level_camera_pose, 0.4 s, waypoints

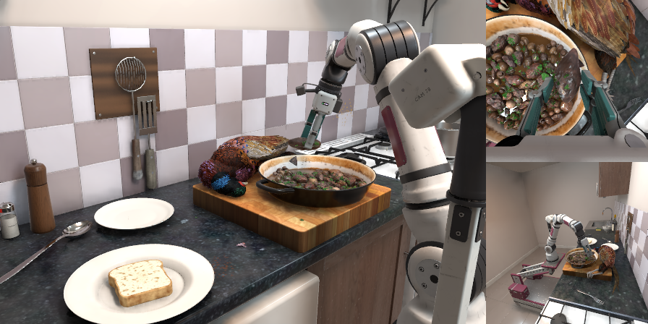R 192 285 1175, -28 95 12, 13 -9 99, 48. Camera 1370, 0 29 96, 100 0 0
R548571544472595512513491599048

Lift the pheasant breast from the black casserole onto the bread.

R525569515472596508500491600043
